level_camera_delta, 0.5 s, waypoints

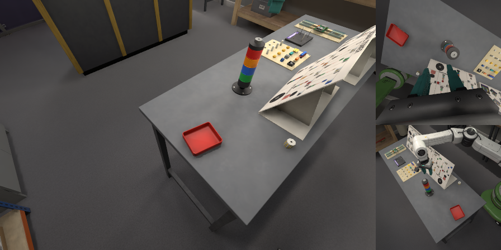R 244 180 550, 0 100 -1, 22 1 98, 42. Base. Head -36 54. Camera 545, 0 81 59, 100 0 0

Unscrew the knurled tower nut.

R525527505501625499500 B500500500 E500500
